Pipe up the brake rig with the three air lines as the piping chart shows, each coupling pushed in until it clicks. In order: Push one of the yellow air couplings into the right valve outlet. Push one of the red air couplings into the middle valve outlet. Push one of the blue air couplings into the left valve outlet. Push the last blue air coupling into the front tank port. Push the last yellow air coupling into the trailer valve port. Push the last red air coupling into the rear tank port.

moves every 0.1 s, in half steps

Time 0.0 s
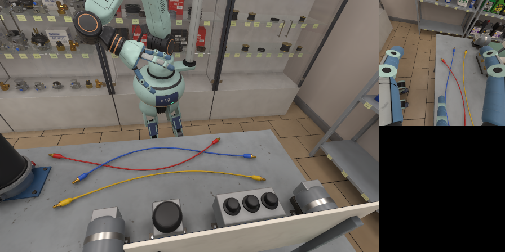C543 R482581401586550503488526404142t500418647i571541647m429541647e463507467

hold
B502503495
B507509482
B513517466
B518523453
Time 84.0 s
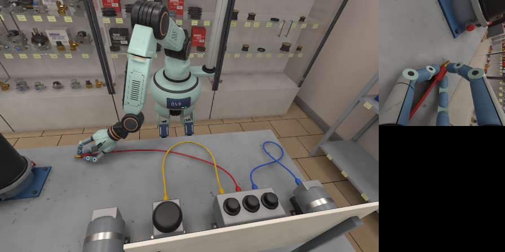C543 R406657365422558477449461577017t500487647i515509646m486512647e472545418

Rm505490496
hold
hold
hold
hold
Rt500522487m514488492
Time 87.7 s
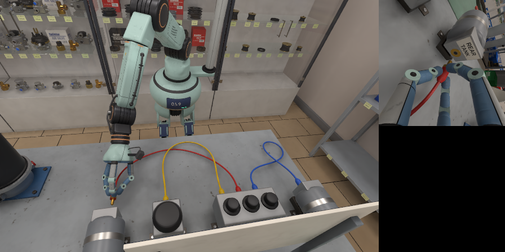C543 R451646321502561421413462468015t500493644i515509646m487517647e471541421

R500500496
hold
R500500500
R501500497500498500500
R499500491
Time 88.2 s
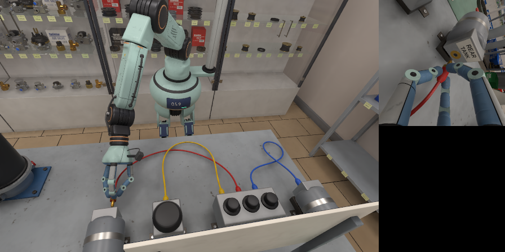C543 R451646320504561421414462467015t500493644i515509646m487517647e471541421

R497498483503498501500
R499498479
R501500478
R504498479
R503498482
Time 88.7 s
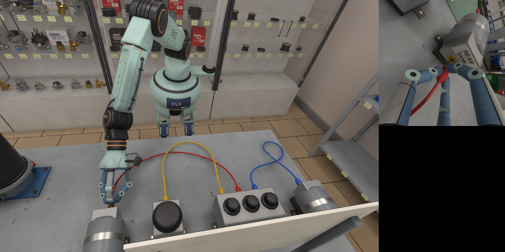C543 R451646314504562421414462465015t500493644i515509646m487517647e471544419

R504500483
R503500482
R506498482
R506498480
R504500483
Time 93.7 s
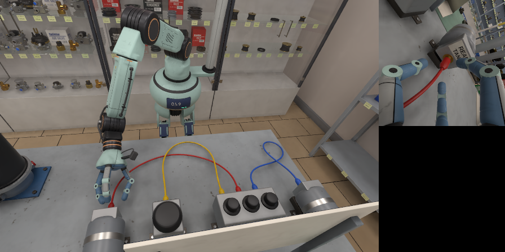C543 R448645316515543411417456465067t500458646i537521646m465521646e464550418

R496454528508500502500t500492500i507504500m492505500
R495436541510500501500i500500501
R493428554512500500500i498499501
R490428560513500502500
R489428563513498502500
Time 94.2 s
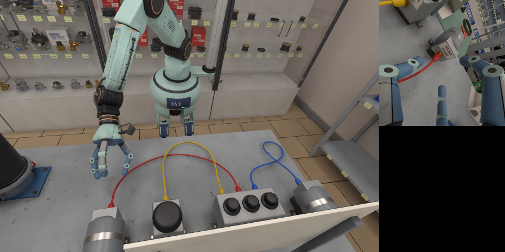C543 R446627330514551415418459461075t500455646i539523647m461523647e466532430

R490432560511498503500
R492444552510500501500
R493456542507500500500
R495470529506498501500
R498480520
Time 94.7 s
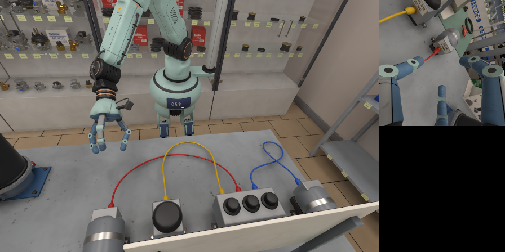C543 R444615342514557419419460458074t500455646i539522647m461523647e470519443

R499492510
R499496503502500499500
hold
hold
hold
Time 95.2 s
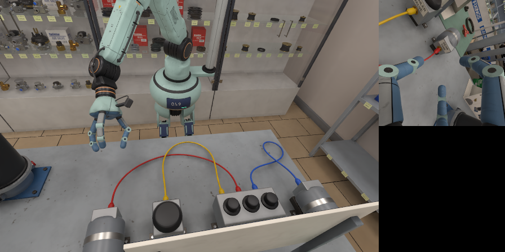C543 R444614342515557419419461457074t500455646i539522647m461523647e470518444

hold
hold
hold
hold
hold
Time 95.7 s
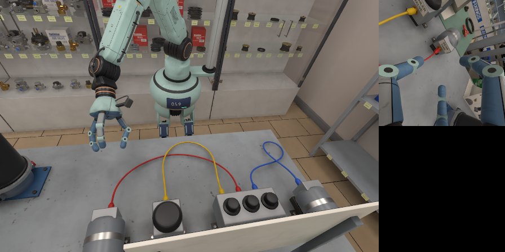C543 R444614342515557419419461457074t500455646i539522647m461523647e470518444

done
